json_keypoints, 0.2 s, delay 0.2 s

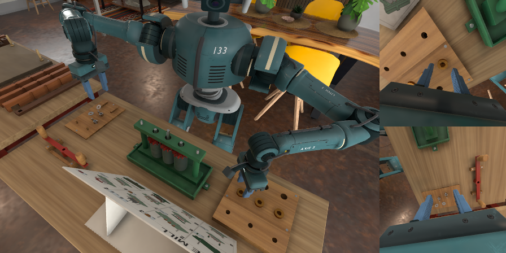R 307 -308 1026, 0 0 -100, 99 -16 0, 51. L 359 264 864, 0 0 -100, -86 -51 0, 44. Base. Camera 740 201 1475, -66 -24 -72, -38 92 5
{"right": {"points": [307.0, -308.5, 1146.2, 272.5, -302.7, 1026.1, 342.4, -313.8, 1026.3]}, "left": {"points": [358.9, 263.4, 983.9, 331.8, 247.2, 863.8, 386.5, 279.9, 863.9]}, "base": [0.0, 0.0, 0.000]}

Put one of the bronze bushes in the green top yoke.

{"right": {"points": [307.1, -308.3, 1146.0, 272.5, -302.7, 1025.9, 342.4, -313.8, 1026.1]}, "left": {"points": [359.2, 262.4, 977.9, 332.2, 246.3, 857.8, 386.9, 279.0, 858.0]}, "base": [-0.2, -0.1, 0.000]}
